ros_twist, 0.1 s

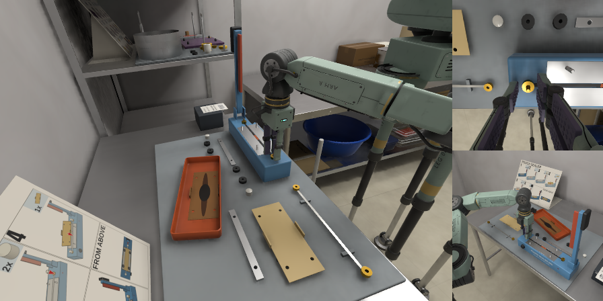R 618 117 901, 0 0 -100, 27 -96 0, 28. Base. Camera 749 674 1281, 2 -84 -55, -100 2 -6

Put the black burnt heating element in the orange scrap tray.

twist: {linear: {x: 0.000, y: 0.000, z: 0.000}, angular: {x: 0.00, y: 0.00, z: 0.00}}
gripper: {position: 0.028}
cmd_vel: {linear: {x: 0.000, y: 0.000}, angular: {z: 0.00}}
